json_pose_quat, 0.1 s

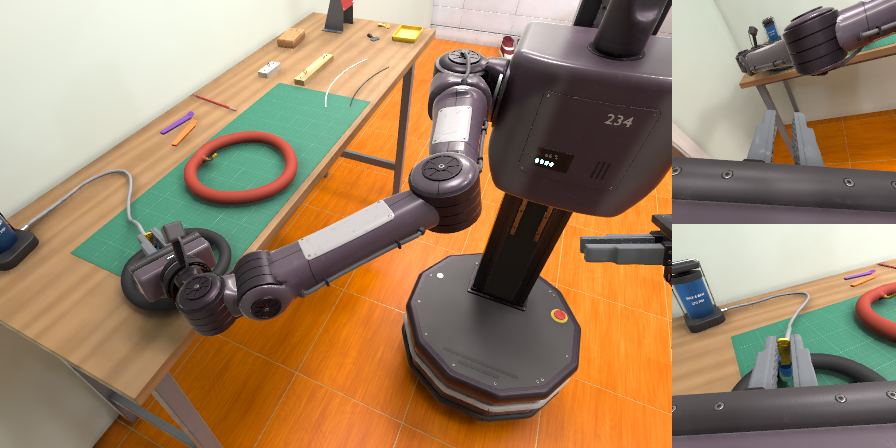R 550 -600 76, -36 -92 -15, -93 37 -5, 11. L 399 22 188, 21 -95 -23, -91 -10 -40, 16. Camera 822 -107 564, -63 -33 -71, -44 90 -3
{"right": {"position": [0.550, -0.600, 0.076], "rotation": [0.530, 0.411, -0.636, 0.381], "gripper": 0.011}, "left": {"position": [0.399, 0.022, 0.188], "rotation": [0.276, 0.495, -0.610, 0.554], "gripper": 0.016}}

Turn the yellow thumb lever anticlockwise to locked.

{"right": {"position": [0.549, -0.602, 0.076], "rotation": [0.486, 0.436, -0.671, 0.351], "gripper": 0.000}, "left": {"position": [0.398, 0.022, 0.187], "rotation": [0.276, 0.496, -0.610, 0.553]}}
